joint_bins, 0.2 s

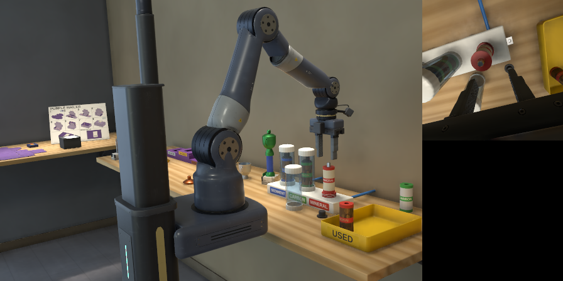R joints -1 31 89 0 60 1, 498 13 192, 0 1 -100, 1 -100 -1, 52. Torso joints 526. Base. Camera -588 -1045 503, 51 84 -16, 85 -52 -5

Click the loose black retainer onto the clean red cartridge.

134 124 145 128 115 122 114 128 128 128 128
